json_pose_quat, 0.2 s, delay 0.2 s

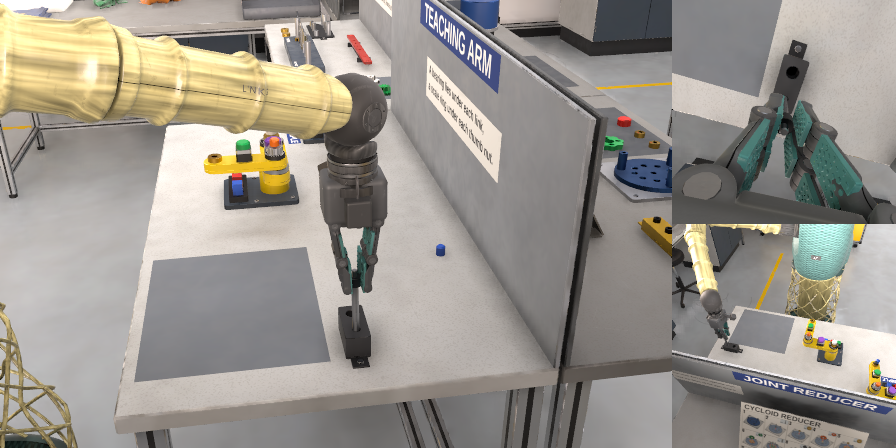R 813 -355 128, 1 0 -100, 100 2 1, 13. Base. Camera 699 -1199 652, 9 88 -47, 99 -12 -2
{"arm": {"position": [0.813, -0.355, 0.128], "rotation": [0.003, 0.699, 0.715, 0.002], "gripper": 0.013}, "base": [0.000, 0.000, 0.000]}

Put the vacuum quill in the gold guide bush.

{"arm": {"position": [0.784, -0.292, 0.170], "rotation": [0.002, 0.699, 0.716, 0.000], "gripper": 0.000}}
